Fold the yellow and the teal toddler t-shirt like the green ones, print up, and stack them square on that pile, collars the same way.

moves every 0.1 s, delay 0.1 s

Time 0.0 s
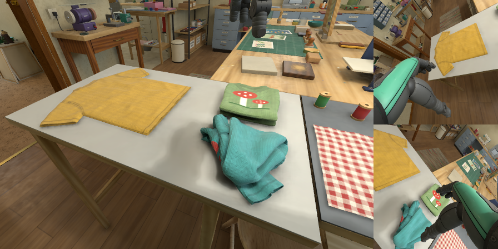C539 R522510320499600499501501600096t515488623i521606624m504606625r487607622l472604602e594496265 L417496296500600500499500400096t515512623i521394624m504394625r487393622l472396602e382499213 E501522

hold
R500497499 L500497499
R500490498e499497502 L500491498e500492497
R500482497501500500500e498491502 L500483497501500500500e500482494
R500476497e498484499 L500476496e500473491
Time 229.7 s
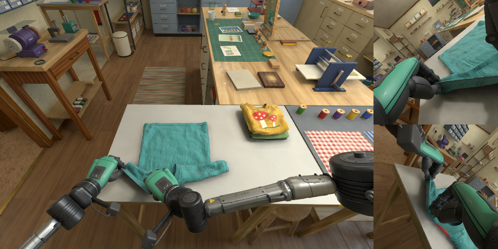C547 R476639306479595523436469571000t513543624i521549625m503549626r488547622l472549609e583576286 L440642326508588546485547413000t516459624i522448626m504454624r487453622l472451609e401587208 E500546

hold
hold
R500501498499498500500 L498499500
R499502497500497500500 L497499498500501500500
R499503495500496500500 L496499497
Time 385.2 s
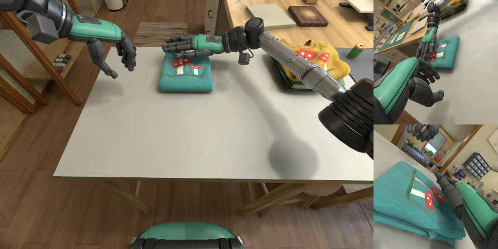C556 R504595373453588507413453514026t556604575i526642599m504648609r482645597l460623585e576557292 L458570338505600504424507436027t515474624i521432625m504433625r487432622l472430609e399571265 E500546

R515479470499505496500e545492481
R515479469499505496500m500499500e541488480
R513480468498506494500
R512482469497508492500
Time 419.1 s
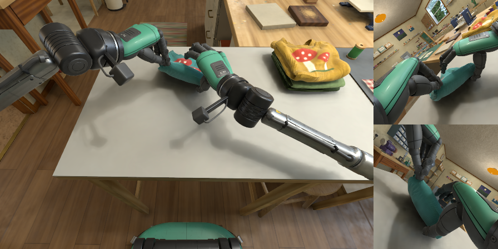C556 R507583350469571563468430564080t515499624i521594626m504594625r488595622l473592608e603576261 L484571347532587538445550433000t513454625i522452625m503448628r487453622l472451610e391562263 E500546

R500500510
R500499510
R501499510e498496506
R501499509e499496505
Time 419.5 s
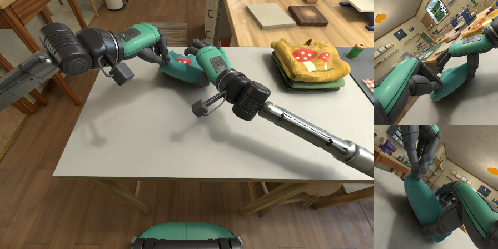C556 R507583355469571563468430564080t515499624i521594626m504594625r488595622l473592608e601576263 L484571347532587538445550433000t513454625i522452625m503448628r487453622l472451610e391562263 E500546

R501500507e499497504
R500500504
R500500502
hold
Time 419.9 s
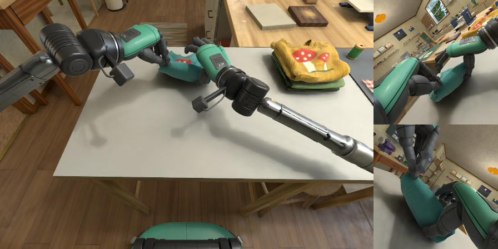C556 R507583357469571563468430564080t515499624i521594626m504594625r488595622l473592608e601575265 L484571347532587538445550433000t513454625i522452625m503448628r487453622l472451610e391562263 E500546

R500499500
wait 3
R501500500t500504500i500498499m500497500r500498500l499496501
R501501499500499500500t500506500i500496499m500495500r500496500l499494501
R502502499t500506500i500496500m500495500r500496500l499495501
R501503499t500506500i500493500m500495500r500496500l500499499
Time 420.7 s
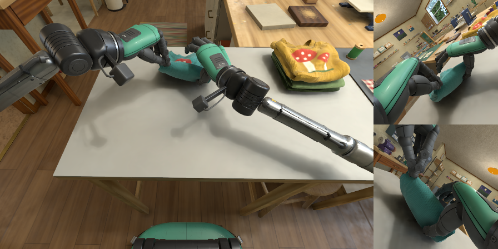C556 R507583357469571563468430563075t515502624i521592625m504592625r488593622l473586610e601574265 L484571347532587538445550433000t513454625i522452625m503448628r487453622l472451610e391562263 E500546

R501502500499499500500t500506500i500493500m500495500r500495500l500502499
R501502499t500506500m500495500l499503498
R502502499500499499500t500506500i500494500m500495500r500495500l499504498
R501502499500499499500t500505500i500494500m500495500r500495500l499504498
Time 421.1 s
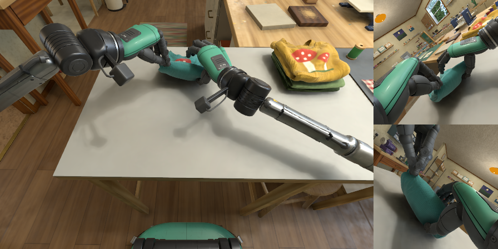C556 R508584357468572562467430564062t515509624i521584625m504586625r488587622l474582611e602574264 L484571347532587538445550433000t513454625i522452625m503448628r487453622l472451610e391562263 E500546

R501502500t500505500i500494500m500495500r500495500l499508498
R502502500499499500500t500505500i500495500m500495500r500495500l499508498
R502502499i500496500m500495500r500495500
R502502499500499500500t500504500i500495500m500495500r500495500
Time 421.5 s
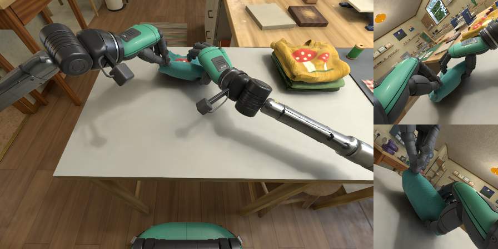C556 R508586357468572561466431564050t515514624i521578625m504580625r488582622l473588610e602574264 L484571347532587538445550433000t513454625i522452625m503448628r487453622l472451610e391562263 E500546

R501502499500499500500t500504500m500495500r500495500
R502502499499499500500i500496500m500496500r500495500
R501502499499499500500t499503500i500496500m500496500r500495500
R501502499t499503500m500496500r500495500
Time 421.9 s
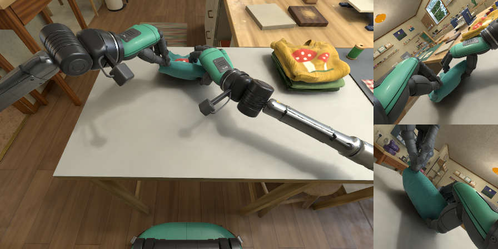C556 R509587357467573560465431564040t516519624i521573625m504574625r488576622l472590609e603573264 L484571347532587538445550433000t513454625i522452625m503448628r487453622l472451610e391562263 E500546

R502502500500499499500t500503500i500496500m500496500r500495500
R502502500500498499500t500503500i500496500m500496500r500495500
R502501499t500503500m500496500r500495500
R501501498499499500500t500503500i500496500m500496500r500495500
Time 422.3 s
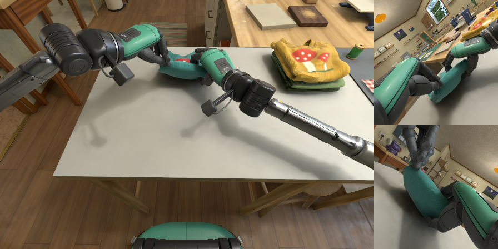C556 R510587356466573559463432563032t515522624i521568625m504569625r488570622l472590609e604572263 L484571347532587538445550433000t513454625i522452625m503448628r487453622l472451610e391562263 E500546

R501501498t500503500i500496500m500496500r500495500
R501501498500499500500t500503500m500496500r500495500
R501501498500499500500t500503500i500496500m500496500r500494500
R501501498t500504500i500496500m500496500r500494500
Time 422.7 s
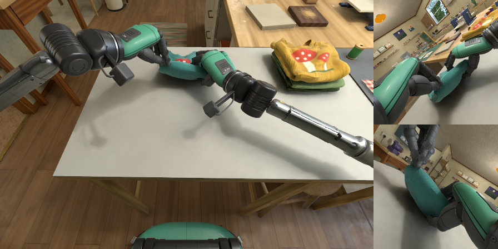C556 R510588356466574558463432563024t515525624i521564625m504564625r488563622l472590609e605572263 L484571347532587538445550433000t513454625i522452625m503448628r487453622l472451610e391562263 E500546

R501501498499499500500m500496500r500494500
R501501498t500504500i500496500m500496500r500494500
R501501498500499499500t499504500i500496500m500496500r500494500
R502501497500499499500i500495500m500495500r500494500
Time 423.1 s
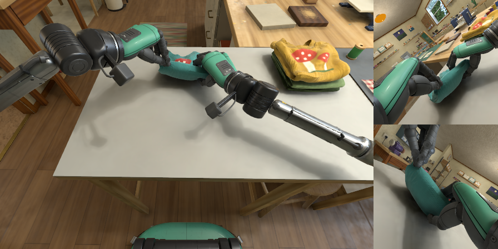C556 R511589355465574557462433563016t516528624i521560625m504559625r488556622l472590609e606571263 L484571347532587538445550433000t513454625i522452625m503448628r487453622l472451610e391562263 E500546

R502501497t500504500i500495500m500495500r500494500
R502501498499499500500t500504500i500494500m500495500r500494499
Rt500505500i500493500m500495500
Rt500506500i500492499m500495500
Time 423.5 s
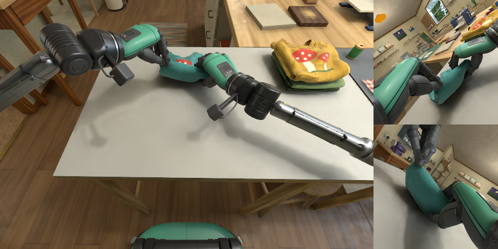C556 R511589354465574557460433563010t515531625i521557626m504554626r488549622l472590609e607570262 L484571347532587538445550433000t513454624i522452625m503448628r487453622l472451610e391562263 E500546

Rt500507500i500491498m500494500
Rt500505499i500494498m500498499r500499500
Rt502522493i499486495m500493497
Rt504538483i497477490m501489494l500499500
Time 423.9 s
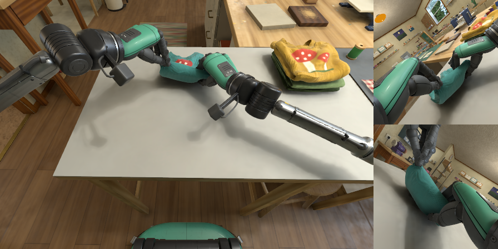C556 R511589354465575556460434563007t515530626i521553626m504552627r488547622l472590609e607570262 L484571347532587538445550433000t513454624i522452625m503448628r487453622l472451610e391562263 E500546

Rt506548474i496471485m501485492l500498501
hold
Rl500498501
hold
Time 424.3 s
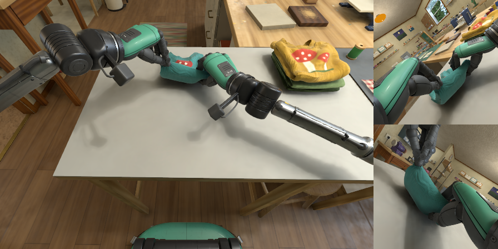C556 R511589354465575556460434563004t515533625i522551626m507552627r487548622l472588610e607570262 L484571347532587538445550433000t513454624i522452625m503448628r487453622l472451610e391562263 E500546

Rl501499500
Ri496473486l501501500
hold
hold
hold
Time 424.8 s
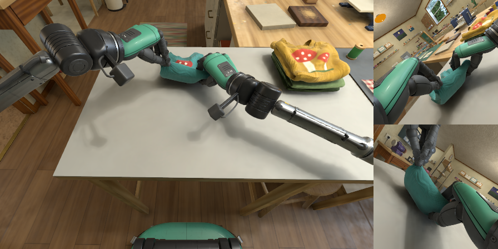C556 R511589354465575556460434563004t515533625i522551626m507552627r487548622l472587610e607570262 L484571347532587538445550433000t513454624i522452625m503448628r487453622l472451610e391562263 E500546

Rl500499500
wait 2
Rl500499500
hold
Rl500499500
Rl500499500
hold
Rl500499500
hold
R500499500 L500500500
R500497500501499501500l500499500 L500501500
R500494499502499501500 L500502500
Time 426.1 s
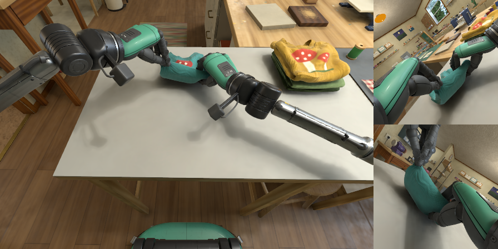C556 R511589354465575556460434563004t515533625i522551626m507552627r487548622l472585610e607570262 L484571347532587538445550433000t513454624i522452625m503448628r487453622l472451610e391562263 E500546

R501491499503500502500 L500503499
R501488499504500502500 L500505499
R501487500505500503500 L500506499
R501486500505500503500 L500506500
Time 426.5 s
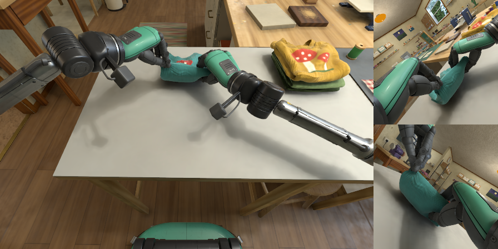C556 R512587354463572558462431561004t514533625i522551626m507553627r487548622l472584610e607571261 L484572347532587538445550433000t513454624i522452625m503448628r487453622l472451610e391563262 E500546

R501487500504500503500 L500505500
R500488500504500502500 L500505500
R500491500504500502500 L500504500
R500494499
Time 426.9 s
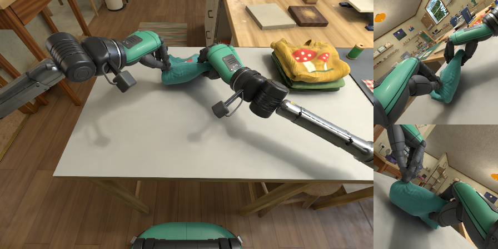C556 R512581354460567563464425556004t514533625i522551626m507553627r487548622l472584610e607572259 L484575347532587538445550433000t513454624i522452625m503448628r487453622l472451610e391563262 E500546

hold
hold
hold
hold
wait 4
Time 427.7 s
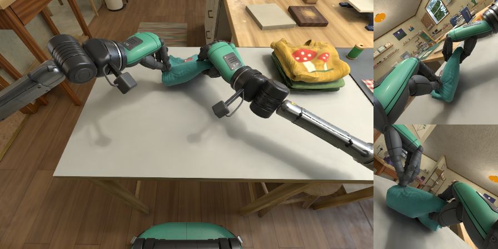C556 R512579354459565564465424555004t514533625i522551626m507553627r487548622l472584610e607573259 L484575347532587538445550433000t513454624i522452625m503448628r487453622l472451610e391563262 E500546

L499501498502499499500t508459475
L498501496503499498500t506470484i497514493m502509493r500494501l498494501
L497501495503499498500t502502498i500491500m501488498r499483502l498483503
L497500495503499498500t501531501i501467502m501470500r499469501l499466501
L498501495503498497500t501536501i499469500m501470498r500471500
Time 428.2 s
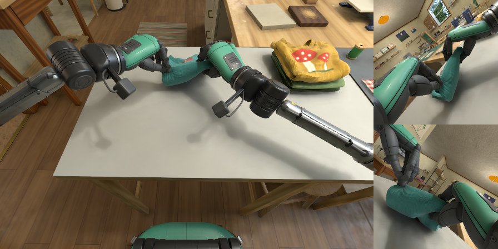C556 R512579354459565564465424555004t514533625i522551626m507553627r487548622l472584610e607573259 L483576346534585541446553434000t514452624i523449626m503445627r487447623l470445611e390564259 E500546

L498502496503498497500t501537500i499477500r502482498
L498502495503499498500t500519499i498488498r502489498l502491498
L498501496503499498500t500508499r501494499l502494498
L498501496503499498500
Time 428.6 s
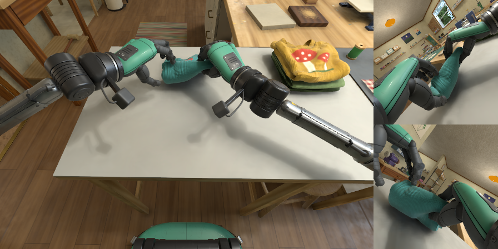C556 R512579354459565564465424555004t514533625i522551626m507553627r487548622l472584610e607573259 L483576345535582545450557435058t515490624i522419626m504415625r488419622l471416611e389566255 E500546

L498502496503499497500
L498502495503498497500
L498502495502498497500
L498501496503499498500
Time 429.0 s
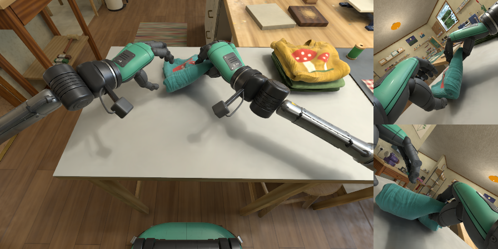C556 R512579354459565564465424555004t514533625i522551626m507553627r487548622l472584610e607573259 L482577343537579549453562437062t515492624i521415625m504415625r488415622l472412609e388568251 E500546

L498502496503499498500
L499502496503498498500
L499502496503498498500
L498501497503499498500
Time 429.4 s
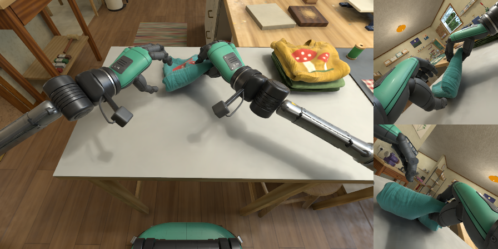C556 R512579354459565564465424555004t514533625i522551626m507553627r487548622l472584610e607573259 L481578342539575553456566439062t515492624i521415625m504415625r488415622l472412609e388571247 E500546

L498502496503499497500
L499502496503499497500
L500502496503498498500
L500501497503498498500
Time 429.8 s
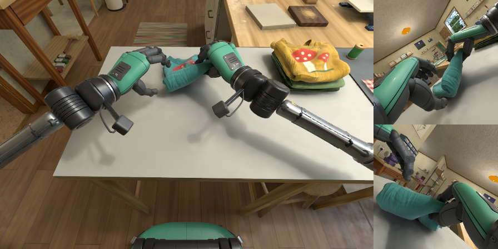C556 R512579354459565564465424555004t514533625i522551626m507553627r487548622l472584610e607573259 L481579340540572557459570441062t515492624i521415625m504415625r488415622l472412609e389574243 E500546

L499502497503499498500
L499502498
hold
hold
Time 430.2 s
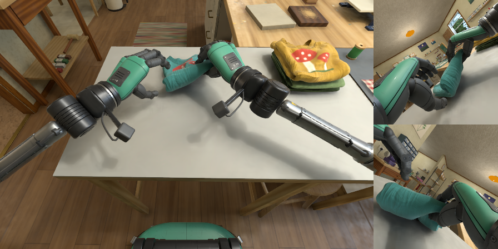C556 R512579354459565564465424555004t514533625i522551626m507553627r487548622l472584610e607573259 L480579339541569560462573443062t515492624i521415625m504415625r488415622l472412609e391577239 E500546

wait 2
R500499500500500501500 L501500500500499500500t500505500i500495500m500495500r500495500l500497499
R500499500500500502500 L502501500t500508500i500492500m500492500r500492500l500495499
R501498500500500504500 L504501501500499500500
R501497500500500505500 L505502501500499500500
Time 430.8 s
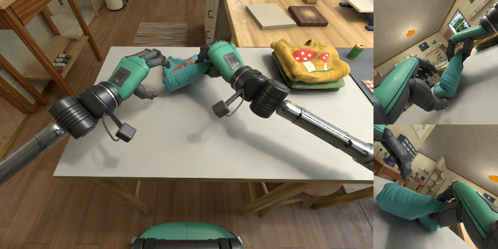C556 R512579354459564564466423555004t514533625i522551626m507553627r487548622l472584610e607574258 L481580339540569561462573443070t515496624i521410625m504411625r488410622l472409608e392578239 E500546

R501496501500500506500 L506502501500498500500l500498499
R500497501500500506500 L506502501r500499500
R500496501500500506500 L507502502500498500500
R500496501500500506500 L506502502500498500500
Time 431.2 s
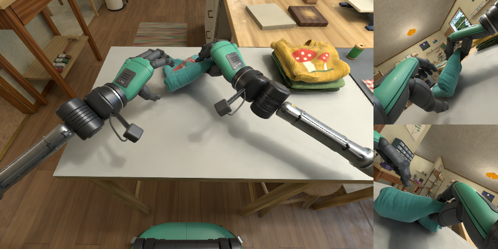C556 R512578355454561564472421555004t514533625i522551626m507553627r487548622l472584610e605576256 L483581340539569561463573442078t515500624i521407625m504407625r488407622l472408608e395582240 E500546

R501496501501500507500 L507503502499498500500
R501497500501500507500e495508494 L507503501e507505504
R501497500500500506500 L506502501500498501500e506504503
R501496501500500505500 L505501502e507505502
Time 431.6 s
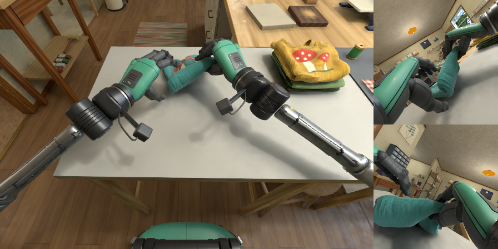C556 R512576355448556565480419554004t514533625i522551626m507553627r487548622l472584610e603580254 L486582341538569561465572440078t515500624i521407625m504407625r488406622l473408608e398585241 E500546

R501497501500500504500 L504501501500499500500e507505501
R500499500500500503500 L503502501e504504501
Le502502501
hold
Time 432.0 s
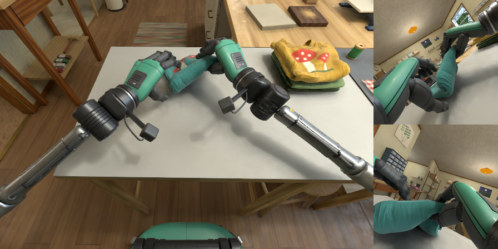C556 R512575355445553565484418555004t514533625i522551626m507553628r487548622l472584610e602582253 L487583341536570562465572440078t515500624i521407625m504407625r488406622l473408608e401587241 E500546

R500499500
hold
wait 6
R500500499500500499500 L501500499500499500500
R500502499500500497500 L501499498
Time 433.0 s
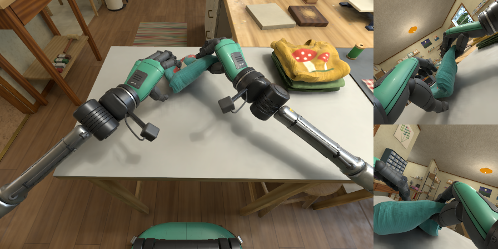C556 R512575355445553565485418555004t514533625i522551626m507553628r487548622l472584610e602582253 L487583342536570562465572440078t515500624i521407625m504407625r488406622l473408608e401587241 E500546

R499503499500500495500 L502499497500499500500
R499504499500500494500 L503499497500499500500
R499505498500500493500 L504500497500498500500
R499505498500500492500 L505500498500498500500
